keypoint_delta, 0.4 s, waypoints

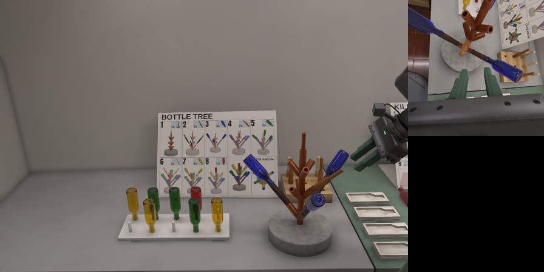R 373 463 925, -58 75 32, 4 -36 93, 27. Base. Camera 712, -2 37 93, 100 5 0

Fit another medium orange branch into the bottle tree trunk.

R559529612505505488522522491 B500500500
